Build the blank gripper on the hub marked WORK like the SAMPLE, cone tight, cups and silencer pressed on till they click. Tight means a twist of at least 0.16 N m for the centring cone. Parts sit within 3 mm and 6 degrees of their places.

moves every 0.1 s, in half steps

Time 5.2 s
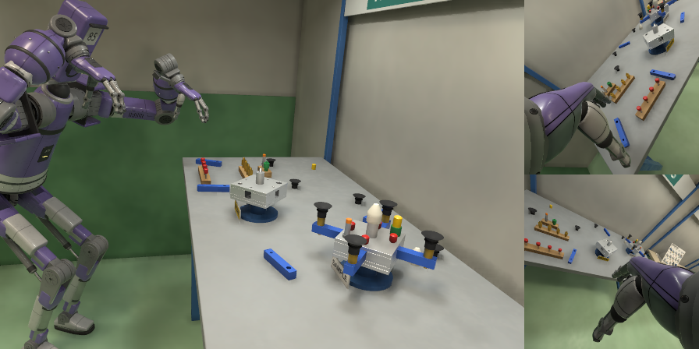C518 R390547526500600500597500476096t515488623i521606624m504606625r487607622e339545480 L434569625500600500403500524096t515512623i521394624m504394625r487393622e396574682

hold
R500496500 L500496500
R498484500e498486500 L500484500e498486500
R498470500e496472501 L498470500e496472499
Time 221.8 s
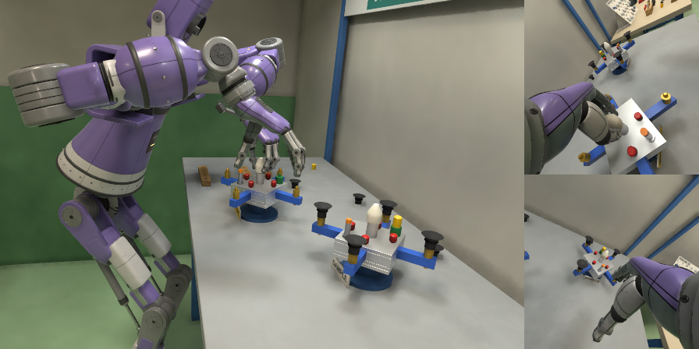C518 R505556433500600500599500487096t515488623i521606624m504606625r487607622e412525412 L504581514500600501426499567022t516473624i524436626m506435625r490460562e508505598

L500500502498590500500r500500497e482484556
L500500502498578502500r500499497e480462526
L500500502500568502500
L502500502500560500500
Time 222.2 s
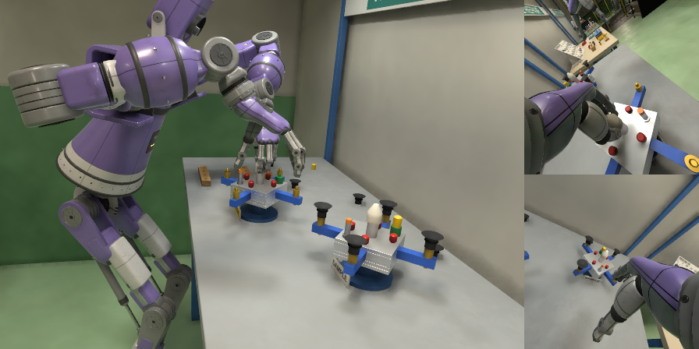C518 R505556433500600500599500486096t515488623i521606624m504606625r487607622e412525412 L504581514500600501477499597022t515472624i524435626m506435625r490459558e504499604

L502500500498556500500i498512496m500508497r500499498e506522511
L502500500500554500500e518570523
L502500500500556502500e524598522
L502500502500572502500e523616504
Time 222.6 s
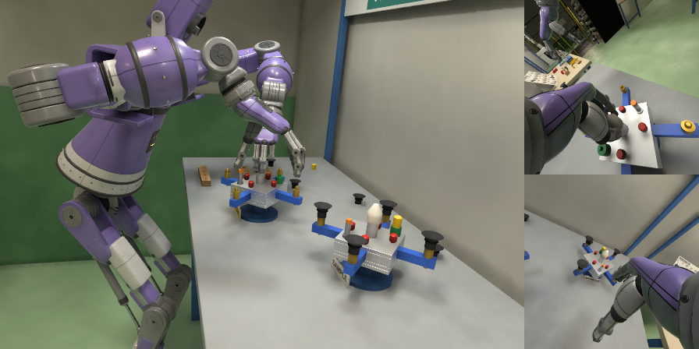C518 R505556433500600500599500486096t515488623i521606624m504606625r487607622e412525412 L504581514501600501512499599022t516473624i524436626m506436625r490458556e507510608

L502500502500588502500
L502500502500598500500
L500500500500602500500e518536428
L500500500500606500500t500485495r500499499
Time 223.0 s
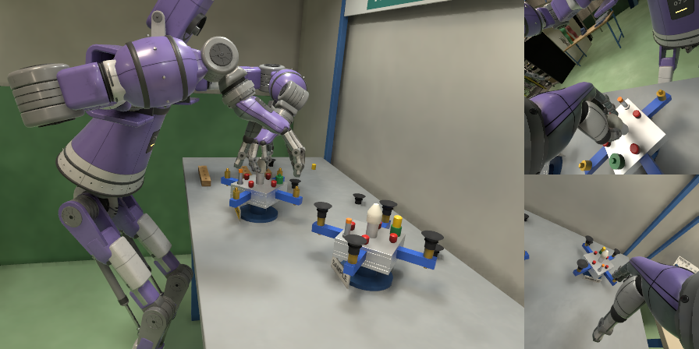C518 R505556433500600500599500486096t515488623i521606624m504606625r487607622e412525412 L504581514501600500576499565022t516472624i525436626m505435625r490458556e511526599

L502500500502606500500e509512405
L502500500502608500500
L502500500502604500500e497488403
L502500502502604498500
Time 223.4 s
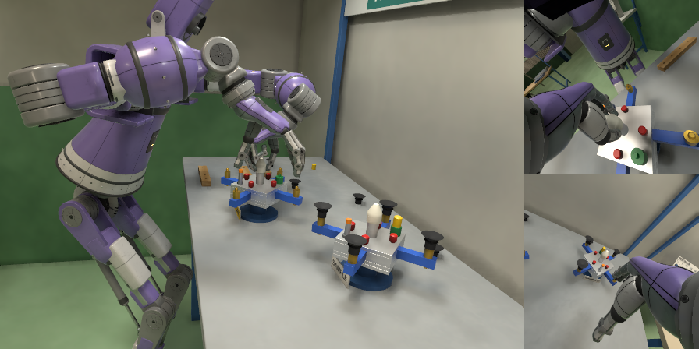C518 R505556433500600500599500486096t515488623i521606624m504606625r487607622e412525412 L504581514500600499600500502022t515473624i524436626m505436625r490457555e512527579

L502498500502604498500e488486421
L502498500502588498500
L502498500502568498500
L502498500500542498500
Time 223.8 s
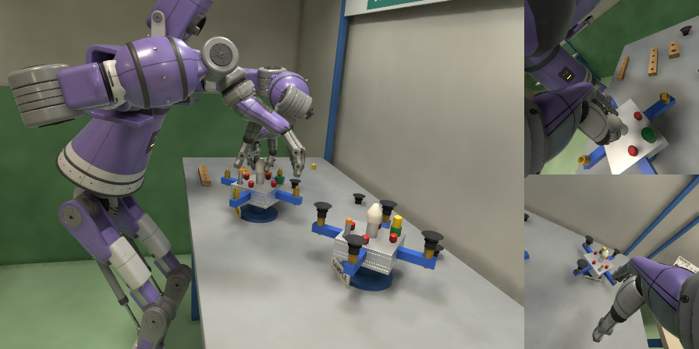C518 R505556433500600500599500486096t515488623i521606624m504606625r487607622e412525412 L504581514500600499578500438022t515473624i524436626m505435625r490457555e510526566

hold
hold
L500498500502492500500t501486496i498510497m501506498
L500498500502482500500t500494499i499504499m500503499e501490504
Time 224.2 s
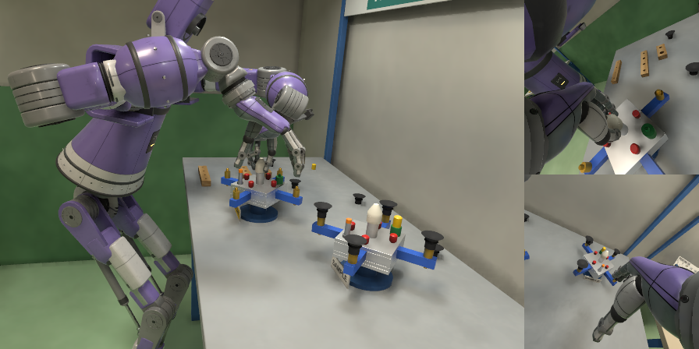C518 R505556433500600500599500487096t515488623i521606624m504606625r487607622e412525412 L504581514500600500571500430022t514473624i524436626m506435625r490457555e510526565

L502498500500466498500t501500500i500499500m499500500e503480518
L500498500500448498500t501501500m499499500
L500498500500424500500t501502500i500498500m500499500e509498551
L500500500498406500500t501502500i500498500m500498500
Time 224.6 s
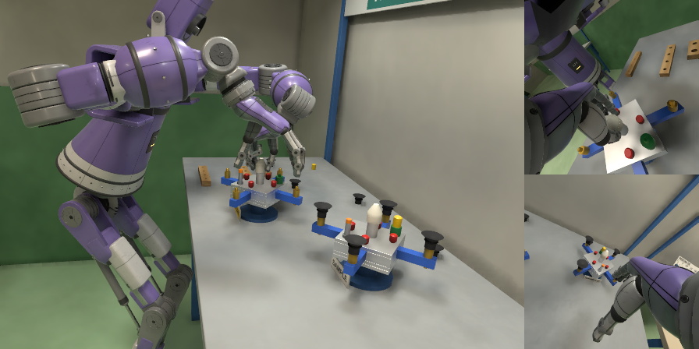C518 R505556433500600500599500487096t515488623i521606624m504606625r487607622e412525412 L504580514501600500592499460026t514475624i525434626m505433625r490457555e511524571

L502500500498396500500t501504500i500495500m500496500r500500501
L500502500498396500500i499493499m501495499r500502505
L500500500500394500500i499495499m501496500r500501505
L500500502498396502500i499498500r500501505e493490597
